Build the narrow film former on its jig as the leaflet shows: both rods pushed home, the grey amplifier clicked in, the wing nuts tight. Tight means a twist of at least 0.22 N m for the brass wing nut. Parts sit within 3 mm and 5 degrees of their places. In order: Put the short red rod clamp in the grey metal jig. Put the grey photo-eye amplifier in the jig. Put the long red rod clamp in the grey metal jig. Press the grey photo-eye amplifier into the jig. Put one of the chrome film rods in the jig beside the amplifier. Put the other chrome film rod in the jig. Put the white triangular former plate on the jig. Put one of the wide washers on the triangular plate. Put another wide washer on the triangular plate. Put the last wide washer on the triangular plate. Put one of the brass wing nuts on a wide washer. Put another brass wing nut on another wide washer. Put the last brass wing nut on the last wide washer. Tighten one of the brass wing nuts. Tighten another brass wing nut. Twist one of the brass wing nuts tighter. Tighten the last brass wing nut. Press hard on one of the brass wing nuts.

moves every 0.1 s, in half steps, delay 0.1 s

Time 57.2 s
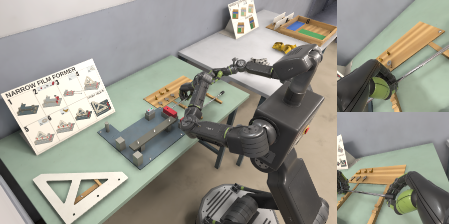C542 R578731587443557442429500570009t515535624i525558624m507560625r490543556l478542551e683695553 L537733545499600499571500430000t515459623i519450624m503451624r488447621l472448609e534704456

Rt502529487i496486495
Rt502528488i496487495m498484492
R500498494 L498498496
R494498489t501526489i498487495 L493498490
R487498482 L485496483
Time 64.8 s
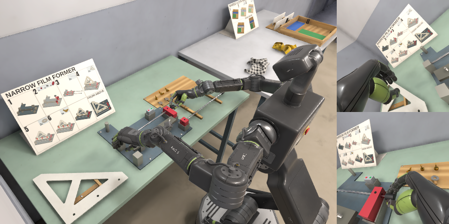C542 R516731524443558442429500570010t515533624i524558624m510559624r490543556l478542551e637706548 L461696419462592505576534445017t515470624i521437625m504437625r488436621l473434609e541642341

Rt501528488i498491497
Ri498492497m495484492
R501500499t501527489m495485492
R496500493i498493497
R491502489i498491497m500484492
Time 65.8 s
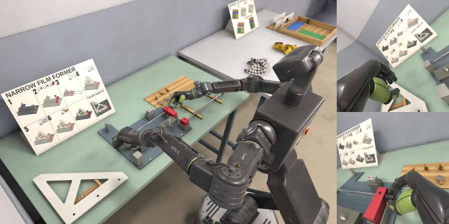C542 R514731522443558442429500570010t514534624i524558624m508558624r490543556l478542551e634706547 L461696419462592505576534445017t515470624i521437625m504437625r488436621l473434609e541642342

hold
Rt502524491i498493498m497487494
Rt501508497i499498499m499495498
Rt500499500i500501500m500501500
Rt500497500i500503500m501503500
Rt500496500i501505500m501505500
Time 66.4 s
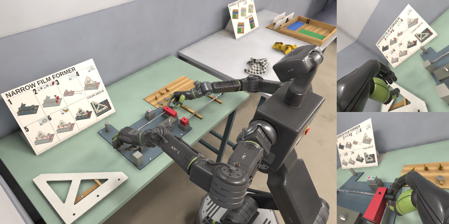C542 R514731522443558442429500570013t514531624i524558624m508560625r490543556l478542551e634706547 L461696419462592505576534445017t515470624i521437625m504437625r488436621l473434609e541642341

Rt501493500i500512501m500509500r500498504l500498504
Ri500514502m499507500r500499503l500499503
Rt501497500i500515502m498504500r500498507l501498506
R503496500t500499500i500513502m498502501r500500504l500500503 L506498503
R513490510i501507501r500500504l500500503 L520504519501502499500
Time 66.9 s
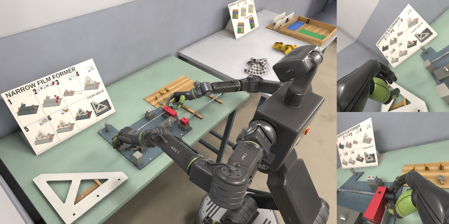C542 R513731521443558442429500570032t515524624i523574625m507569625r490541562l478540556e634706547 L461696419462592505576534445017t515470624i521437625m504437625r488436621l473434609e541642341

R529484525i500497500r500500502l500500502 L539512540503502497500
R543484533i500493500r500500502 L558518564501504496500
R553488537 L570522577503506494500
R559490540r500499501l501500501 L570524583504506493500
R563492538r500499501e561476523 L564522586504506493500
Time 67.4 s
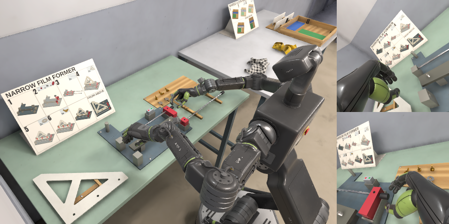C542 R525728530443558442429500570031t515524624i523570625m506569626r490541565l478540558e645703552 L476702436467594510575532443017t515470624i521437625m504437625r488436621l473434609e532653344

R566496538r500499501e566472521 L555518593504506493500
R567498539l500499501 L548514598506506494500
R570498539 L549510599506506494500
R570496539 L555504596506506494500
R572496541 L565502595506506494500e462594618
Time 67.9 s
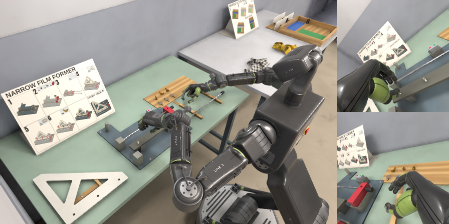C542 R540728539443558442429500570031t515524624i523569625m506569626r490540566l479539560e663696556 L488706459473595515574531441017t515470624i521437625m504437625r488436621l473434609e515688365

R570498539 L569500590506504497500e470568615
R569496538 L571502587506504497500
R569498538 L574502582506504494500
R570498536 L578502577506504494500
R569496538 L582502573506504494500
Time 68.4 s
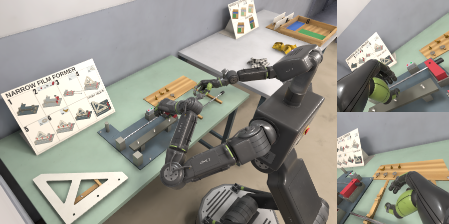C542 R561728551443558442429500570031t515524624i523569625m506569626r490540566l479539560e680687556 L508707485478595522573530439017t515470624i521437625m504437625r488436621l473434609e511703396

R567496537 L585504570506506494500
R567498537 L587504566506506494500
R567498537 L589508560506504494500e524518594
R567496537 L586516554501504493500e529514588
R567496537 L578526555497504492500e535516583
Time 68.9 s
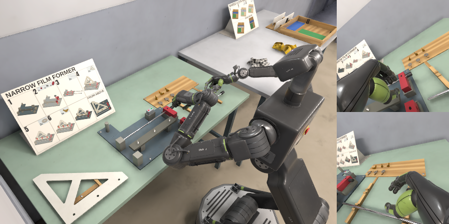C542 R579728562443558442429500570031t515524624i523569625m506569626r490540566l479539560e695685551 L532710503485595526573529437017t515470624i521437625m504437625r488436621l473434609e516709423

R567498537 L568534559493504493500e539514575
R563498535 L557542559488502492500e540512568
R562500534 L551548557486502492500
R556510531 L548554554483504492500e533498556
R547520529 L547556553483504492500e515474553
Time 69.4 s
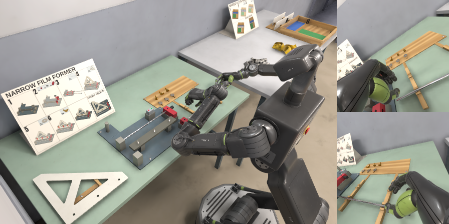C542 R595728571443558442429500570031t515524624i523569625m506569626r490540566l479539560e704682546 L547720517491598516573517433017t515470624i521437625m504437625r488436621l473434609e526712441

R536528523 L544556553481502491500e517470555
R527530518 L541554550481502491500e532486553
R519530512 L536544543486502492500e538498544
R513528507 L528534532490502496500
R504516501 L516518515494500497500
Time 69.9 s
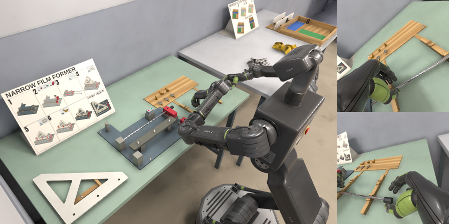C542 R603736577443558442429501570031t515524624i523569625m506569626r490540566l479539560e704684545 L558735530499600500572501431017t515470624i521437625m504437625r488436621l473434609e534708453

L506504503499500499500
hold
hold
hold
R501498499
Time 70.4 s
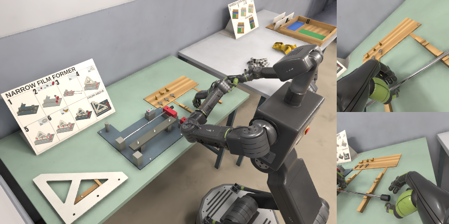C542 R603738577443558442429501570031t515524624i523569625m506569626r490540566l479539560e704685545 L559736532500600498572499430017t515470624i521437625m504437625r488436621l473434609e535708454

L498498496
L497498494
hold
hold
hold
R491502489 L500508500
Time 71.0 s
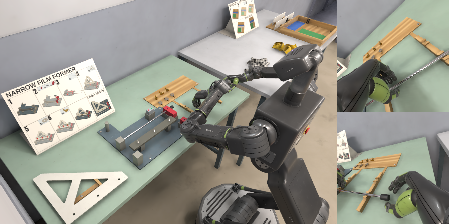C542 R603738577443558442429501570031t515524624i523569625m506569626r490540566l479539560e704685545 L559737531500600498572499430017t515470624i521437625m504437625r488436621l473434609e534708453

R485508481 L500518500501500501500
R482510478 L500522500
R484508482 L500518500
R490504488
hold
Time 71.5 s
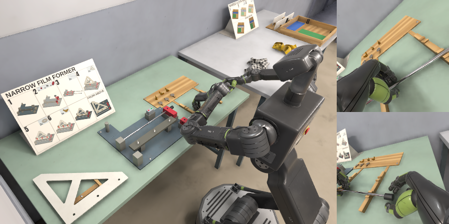C542 R600740573443558442429501570031t515524624i523569625m506569626r490540566l479539560e703686546 L559741532499600499572500430017t515470624i521437625m504437625r488436621l473434609e535711453

L500498497
Rt500505500i500495500m500494500 Lt500496500i500505500m500505500r500505500l499505500
hold
Rt500505500i500494500m500494500 Lt500496500i500506500m500506500r500505500l500505500
Rt500504500i500494500m500494500 Lt500496500i500506500m500506500r500505500l500505500
Rt500504500i500494500m500494500 Lt500496500i500506500m500506500r500505500l500505500
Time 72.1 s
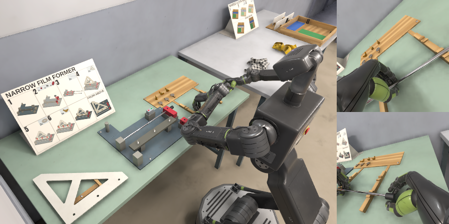C542 R600740573443558442429501570018t515530624i524563626m506562626r490540566l479539560e703686546 L559741532499600499572500430006t515465624i521444626m504444626r488443622l472441609e535711453

Rt500504500i500494500m500494500 Lt500496500i500506499m500506499r500505500l500505500
Rt500504500i500499499m500499499 Lt500499500i500502500m500501500r500501500l500507500
Rt501507498i499495498m500495497l500500499 Lt502485495i500507497m501503498r500502499
Rt502521492i498489496m499489494r500500498l501500498 Lt504471487i499514493m501506496r501504498
Rt504532485i497483493m499483491r500500497l501500497 Lt505463480i499519490m501510495r501505498
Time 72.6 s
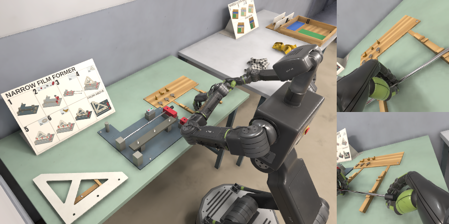C542 R600740573443558442429501570011t515533624i524559625m507559625r490540565l479539559e703686546 L559741532499600499572500430000t515461624i521448625m504448625r487445622l472449609e535711453

Rt504533484i497482492r500500497 Lt505466481m500509495r501505498l501503499
Ri496481492m498483491r500500497l501500497 Li499519491
Rt503532485i496482493r500500497 Lm500507496r500505498l502504498
Rt503531486i496483494m495484492r500500497l500500498 L499496499503498500500
Rt503530487i498484494r500500497l500500498 Li498518491m501506497
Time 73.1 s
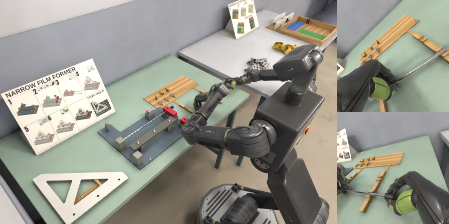C542 R600740573443558442429501570010t516534624i524559625m508558625r490540561l479539555e703686546 L559742532498600499571500430000t515459623i521450625m504450624r487447621l472448609e535711452

Rt503528488m497485493l500500498
R500494497t503525490i498485494m501488494r500501498l500501498 L500492497
R500480494t502524490m501490495r500501498 L501478496
R501464490t501523491i496487495l500501499 L500464492
R502460477t501521492m499491495r499501499l500501499 L501462479
